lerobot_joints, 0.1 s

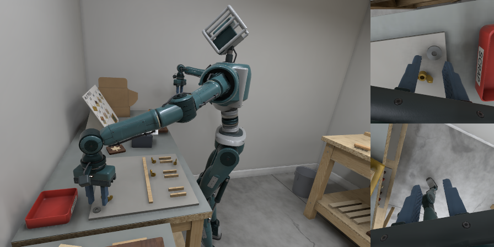R joints 68 76 -61 100 -94 100 47, 419 -432 199, -1 -2 -100, -42 -91 2, 34. L joints 52 74 -67 38 -85 75 61, 345 715 40, -2 -1 -100, 99 16 -2, 35. Torso joints 472. Base. Camera -29 1161 498, 22 -92 -32, -96 -25 7
{"right_j1.pos": 68.4, "right_j2.pos": 76.0, "right_j3.pos": -60.9, "right_j4.pos": 100.4, "right_j5.pos": -94.4, "right_j6.pos": 99.5, "right_j7.pos": 47.3, "right_grip.pos": 31, "left_j1.pos": 52.2, "left_j2.pos": 74.2, "left_j3.pos": -67.2, "left_j4.pos": 38.3, "left_j5.pos": -85.2, "left_j6.pos": 75.3, "left_j7.pos": 60.8, "left_grip.pos": 32, "t1.pos": 471.7, "forward.pos": 0.0, "left.pos": 0.0, "turn_left.pos": 0.0}

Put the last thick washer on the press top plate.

{"right_j1.pos": 68.4, "right_j2.pos": 75.9, "right_j3.pos": -60.9, "right_j4.pos": 100.4, "right_j5.pos": -94.4, "right_j6.pos": 99.6, "right_j7.pos": 47.4, "right_grip.pos": 31, "left_j1.pos": 52.3, "left_j2.pos": 74.1, "left_j3.pos": -67.2, "left_j4.pos": 38.6, "left_j5.pos": -85.5, "left_j6.pos": 75.1, "left_j7.pos": 61.3, "left_grip.pos": 32, "t1.pos": 471.7, "forward.pos": 0.0, "left.pos": 0.0, "turn_left.pos": 0.0}
